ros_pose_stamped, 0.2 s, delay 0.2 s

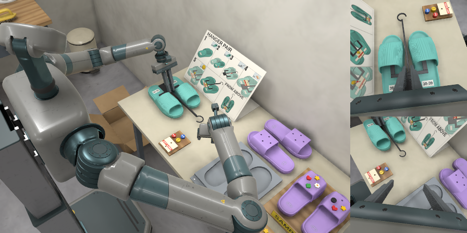R 576 -204 142, 29 33 -90, 75 -66 1, 104. L 659 215 54, 0 -40 -92, -100 -1 0, 13. Base. Camera -15 -706 1187, 39 51 -77, 80 -60 1
right_pose: {position: {x: 0.5764, y: -0.2044, z: 0.1416}, orientation: {x: -0.888, y: -0.401, z: -0.206, w: 0.090}}
right_gripper: {position: 0.1037}
left_pose: {position: {x: 0.6592, y: 0.2154, z: 0.0536}, orientation: {x: 0.696, y: -0.689, z: 0.145, w: 0.143}}
left_gripper: {position: 0.0129}
base: {forward: 0.0000, left: 0.0000, turn_left: 0.000}

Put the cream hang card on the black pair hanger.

right_pose: {position: {x: 0.5763, y: -0.2044, z: 0.1417}, orientation: {x: -0.888, y: -0.401, z: -0.206, w: 0.090}}
left_pose: {position: {x: 0.6437, y: 0.2184, z: 0.1131}, orientation: {x: 0.730, y: -0.652, z: 0.152, w: 0.136}}
left_gripper: {position: 0.0465}
base: {forward: 0.0000, left: 0.0001, turn_left: 0.000}
